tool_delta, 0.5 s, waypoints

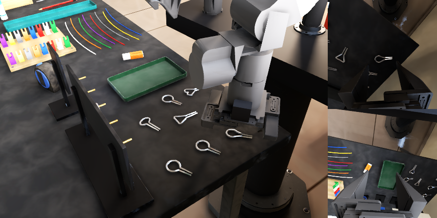R -12 305 760, -6 100 -2, 63 2 -78, 75. L 131 415 432, -3 100 -2, 95 2 -31, 75. Camera 453, -4 65 76, 100 5 0

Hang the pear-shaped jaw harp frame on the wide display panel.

R500500500 L501503526499502499500
